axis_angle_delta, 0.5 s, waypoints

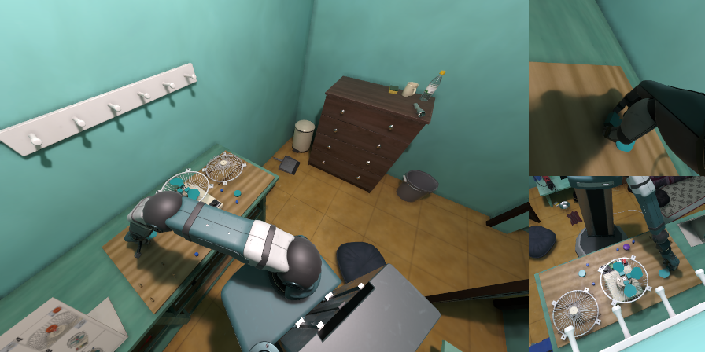R 572 457 811, 7 -6 -100, 67 74 0, 18, tips 15 23 124, 15 70 126, 7 43 74. Base. Camera 5 132 1666, 54 -35 -77, -54 -84 0

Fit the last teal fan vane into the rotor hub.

position: 0.0 0.0 0.0; rotation: -0.80 0.39 -0.46 0.2; gripper: 0.0; thumb: -0.1 0.7 0.1; index: 0.0 -1.0 0.0; middle: 0.0 0.0 0.0
base: 0.0 0.0 0.0
